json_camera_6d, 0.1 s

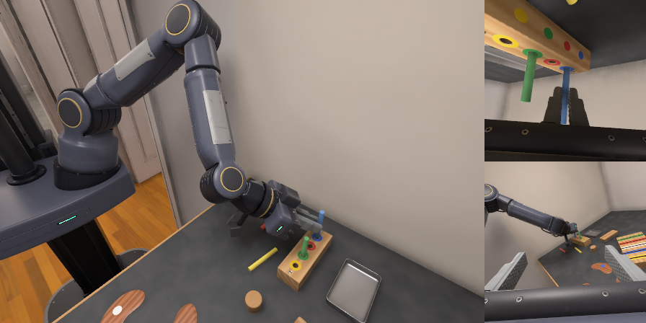R -380 101 262, 94 -15 30, 30 75 -59, 110. L 152 133 515, 84 42 35, -7 -56 83, 9. Camera 483, -3 -83 -56
{"right": {"position": [-0.380, 0.101, 0.262], "rotation": [0.137, -0.642, -0.754, 0.303, 0.752, -0.585], "gripper": 0.110}, "left": {"position": [0.152, 0.133, 0.515], "rotation": [-0.541, 0.718, 0.437, -0.069, -0.556, 0.828], "gripper": 0.009}}

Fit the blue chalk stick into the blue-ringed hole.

{"right": {"position": [-0.380, 0.100, 0.262], "rotation": [0.136, -0.643, -0.754, 0.303, 0.752, -0.586], "gripper": 0.110}, "left": {"position": [0.152, 0.136, 0.518], "rotation": [-0.542, 0.718, 0.437, -0.069, -0.556, 0.828], "gripper": 0.000}}
